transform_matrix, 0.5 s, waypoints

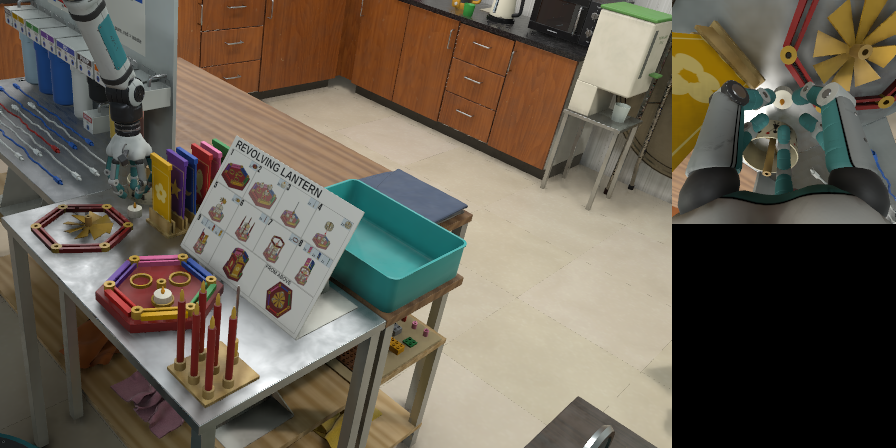R 596 115 879, 0 -9 -100, 9 99 -9, 42, tips 0 -30 146, 27 -9 146, 17 23 146, -17 23 146, -27 -9 146. Base. Camera -258 -1159 1715, 70 51 -50, 65 -75 14
matrix: -0.996 0.092 -0.004 0.596 0.092 0.992 -0.087 0.115 -0.005 -0.087 -0.996 0.879; gripper: 0.042; thumb: 0.000 -0.030 0.146; index: 0.027 -0.009 0.146; middle: 0.017 0.023 0.146; ring: -0.017 0.023 0.146; little: -0.027 -0.009 0.146
base: 0.000 0.000 0.000

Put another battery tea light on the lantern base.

matrix: -0.996 0.092 0.001 0.603 0.092 0.992 -0.086 0.115 -0.009 -0.085 -0.996 0.877; gripper: 0.049; thumb: 0.000 -0.033 0.146; index: 0.031 -0.010 0.146; middle: 0.019 0.026 0.146; ring: -0.019 0.026 0.147; little: -0.030 -0.010 0.146
